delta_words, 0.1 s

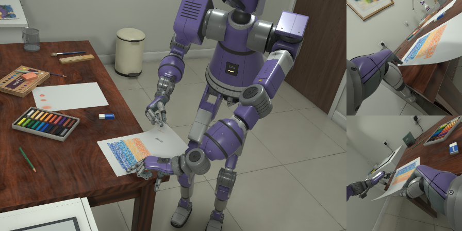R 72 893 1338, 45 33 -83, -89 9 -44, 0, tips 15 40 125, 16 53 126, 7 44 67, -10 42 59. L 17 954 1068, -44 90 -1, 88 42 -23, 72, tips 15 12 123, 15 -106 124, 6 -44 74, -10 -40 66. Camera 941, 7 53 84, 99 -13 0

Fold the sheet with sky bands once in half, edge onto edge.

R left 6 up 6 near 3 tipaway 5 cw 1 tipright 8t501509497i501492497m500500500r500499501 L right 0 close 1t500500500i500500500m500501500r500500500
